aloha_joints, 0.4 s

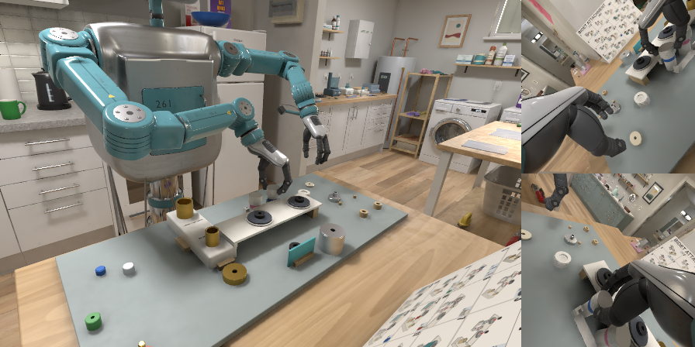R joints 68 2 -88 96 28 -83 76, 430 110 94, 1 2 -100, 95 31 2, 30, tips 15 23 124, 24 68 125, 7 68 125. L joints 49 89 -66 129 51 -42 41, 397 342 122, 2 0 -100, -97 26 -2, 52, tips 15 -13 124, 24 -80 125, 6 -80 126. Torso joints 372. Base. Camera 898 -439 436, -63 67 -39, 71 70 5
[0.862, 1.551, -1.149, 2.252, 0.893, -0.737, 0.709, 0.54, 0.015, -0.013, 0.124, 0.024, -0.080, 0.125, 0.006, -0.080, 0.126, 1.195, 0.028, -1.530, 1.673, 0.482, -1.451, 1.321, 0.31, 0.015, 0.023, 0.124, 0.024, 0.068, 0.125, 0.007, 0.068, 0.125, 0.372, 0.000, 0.000, 0.000]

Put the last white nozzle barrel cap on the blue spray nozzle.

[0.861, 1.549, -1.151, 2.249, 0.890, -0.735, 0.710, 0.54, 0.016, -0.013, 0.125, 0.024, -0.080, 0.125, 0.006, -0.080, 0.126, 1.196, -0.245, -1.544, 1.361, 0.487, -1.871, 1.911, 0.16, 0.016, 0.034, 0.122, 0.023, 0.063, 0.124, 0.007, 0.063, 0.124, 0.373, 0.000, 0.000, 0.000]
